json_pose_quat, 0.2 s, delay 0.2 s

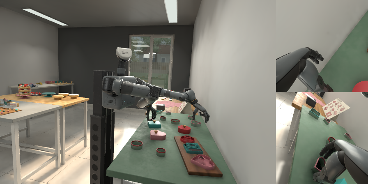R 215 310 37, -1 -1 -100, 40 92 -1, 55, tips 17 11 124, 27 82 125, 6 83 125, -13 40 67. L 659 258 112, 1 0 -100, -99 17 -1, 83, tips 16 3 123, 28 -96 125, 6 -97 125, -13 -40 67. Base. Camera 691 -1133 481, -39 91 -13, 92 40 5
{"right": {"position": [0.215, 0.310, 0.037], "rotation": [0.005, -0.203, -0.979, 0.004], "gripper": 0.055, "thumb": [0.017, 0.011, 0.124], "index": [0.027, 0.082, 0.125], "middle": [0.006, 0.083, 0.125], "ring": [-0.013, 0.040, 0.067]}, "left": {"position": [0.659, 0.258, 0.112], "rotation": [0.004, -0.644, 0.765, -0.005], "gripper": 0.083, "thumb": [0.016, 0.003, 0.123], "index": [0.028, -0.096, 0.125], "middle": [0.006, -0.097, 0.125], "ring": [-0.013, -0.040, 0.067]}, "base": [0.000, 0.000, 0.000]}

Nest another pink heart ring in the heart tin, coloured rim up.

{"right": {"position": [0.216, 0.311, 0.032], "rotation": [0.005, -0.203, -0.979, 0.003], "middle": [0.006, 0.082, 0.125]}, "left": {"gripper": 0.084, "index": [0.028, -0.097, 0.125], "middle": [0.006, -0.097, 0.124]}}
